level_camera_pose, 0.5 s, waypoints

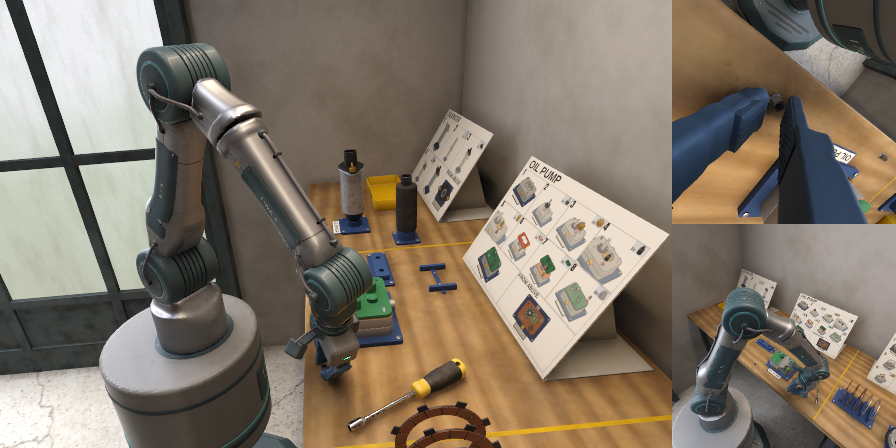R -58 549 599, -15 92 37, -37 -40 84, 16. Base. Camera 569, -3 42 91, 100 7 0
R485637400485592537463460584016 B500500500

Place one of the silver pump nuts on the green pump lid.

R485639400
